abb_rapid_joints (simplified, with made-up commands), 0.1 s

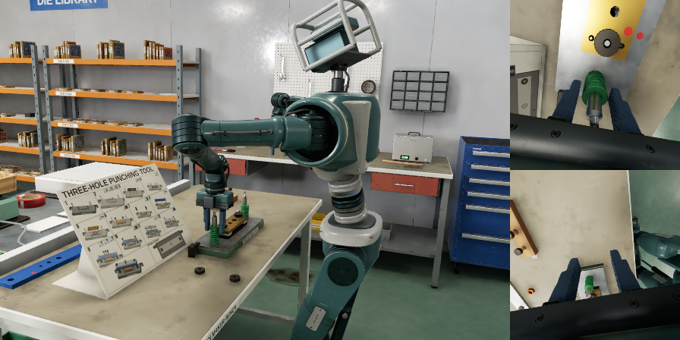R joints 93 85 -82 132 -82 98 -43, 309 -329 261, 0 1 -100, -100 -1 0, 42. L joints 91 35 -118 115 -101 65 -8, 373 126 81, 0 0 -100, -100 0 0, 40. Torso joints 466. Base. Camera -210 1334 561, 34 -92 -21, -94 -35 2
T_ROB_R: MoveAbsJ [93.0,85.4,-82.2,132.5,-82.1,97.7,-42.8], v10, fine, tool0;
T_ROB_R: g_MoveTo 42.2;
T_ROB_L: MoveAbsJ [91.4,35.0,-117.6,114.7,-101.0,65.1,-7.9], v10, fine, tool0;
T_ROB_L: g_MoveTo 40.0;
Set_torso [465.9];
Set_base [0.0,0.0,0.0];

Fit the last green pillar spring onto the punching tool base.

T_ROB_L: MoveAbsJ [91.4,35.0,-117.6,114.7,-101.1,65.0,-7.8], v10, fine, tool0;
T_ROB_L: g_MoveTo 43.3;
